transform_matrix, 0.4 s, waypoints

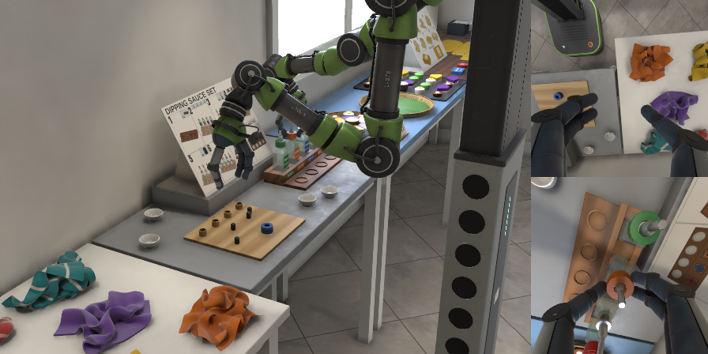R 618 -344 146, 4 2 -100, 90 43 5, 30, tips 0 -24 145, 12 23 146, -12 22 146. L 388 399 313, 0 0 -100, 17 99 0, 59, tips 0 38 145, 12 -38 146, -12 -38 146. Base. Camera -435 1652 968, 46 -79 -40, -87 -50 -1
right matrix: -0.433 0.900 0.043 0.618 0.901 0.433 0.015 -0.344 -0.005 0.045 -0.999 0.146; gripper: 0.030; thumb: 0.000 -0.024 0.145; index: 0.012 0.023 0.146; middle: -0.012 0.022 0.146
left matrix: -0.986 0.168 -0.003 0.388 0.168 0.986 0.002 0.399 0.003 0.002 -1.000 0.313; gripper: 0.059; thumb: 0.000 0.038 0.145; index: 0.012 -0.038 0.146; middle: -0.012 -0.038 0.146
base: 0.000 0.000 0.000

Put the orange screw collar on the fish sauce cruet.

right matrix: -0.960 0.278 0.028 0.617 0.279 0.957 0.084 -0.343 -0.003 0.089 -0.996 0.146; gripper: 0.037; thumb: 0.000 -0.028 0.145; index: 0.012 0.027 0.146; middle: -0.012 0.025 0.146
left matrix: -0.986 0.168 -0.002 0.388 0.168 0.986 0.003 0.398 0.002 0.003 -1.000 0.313; index: 0.012 -0.038 0.147; middle: -0.012 -0.038 0.147
